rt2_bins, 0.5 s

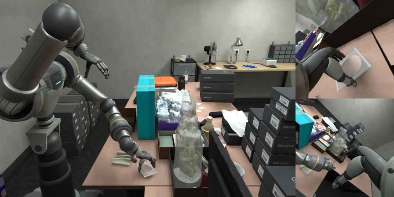R 294 54 543, 0 0 -100, 100 0 0, 81, tips 13 -10 103, 18 89 104, 3 90 105, -11 90 102, -24 88 86. L 513 48 26, 1 1 -100, -90 -43 -2, 75, tips 13 4 105, 18 -83 105, 3 -83 105, -11 -81 102, -23 -78 91. Camera 546 -826 773, -2 93 -36, 100 2 -2

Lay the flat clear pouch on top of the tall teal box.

0 128 128 128 128 128 128 0 128 128 128 128 128 128 128 128 128 128 128 128 128 128 128 128 138 197 128 128 126 70 128 128 128 128 129 128 128 128 128 128 129 128 128 129 128
